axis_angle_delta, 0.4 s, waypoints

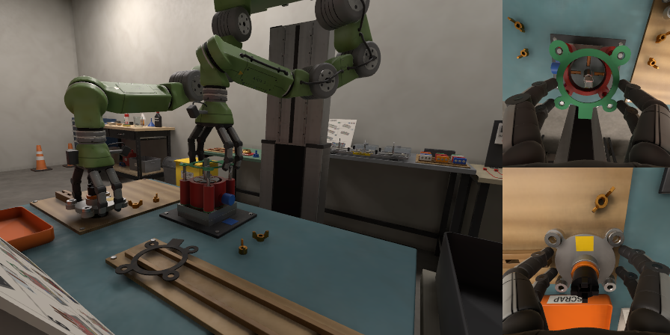R 597 -209 40, 0 0 -100, 1 100 0, 96, tips 19 -56 146, 18 56 146, -18 56 147, -18 -56 147. L 407 2 146, 1 -1 -100, 4 -100 1, 88, tips 19 55 147, 18 -50 147, -18 -58 147, -18 58 147. Base. Camera 889 427 263, -82 -53 -20, -55 84 3

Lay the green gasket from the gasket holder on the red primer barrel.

right position: 0.0 0.0 0.0; rotation: -0.78 -0.09 0.61 0.4; gripper: 9.7; thumb: 0.0 0.0 0.0; index: 0.0 0.1 0.0; middle: 0.0 0.1 0.0; ring: 0.0 0.0 0.0
left position: 0.0 0.0 -0.3; gripper: 7.3; thumb: 0.0 -0.2 -0.1; index: 0.0 0.5 0.0; middle: 0.0 0.5 0.1; ring: 0.0 -0.6 0.1
base: 0.0 0.0 0.0
